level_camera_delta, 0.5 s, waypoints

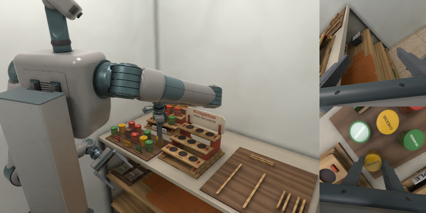R -18 679 1144, 0 100 0, -12 0 99, 47. L -216 760 891, 77 44 -47, -64 50 -58, 128. Base. Camera 1629, -1 38 92, 100 2 0

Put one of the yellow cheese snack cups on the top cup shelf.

R504447499500500500496 L500500499501500499500 B500500500
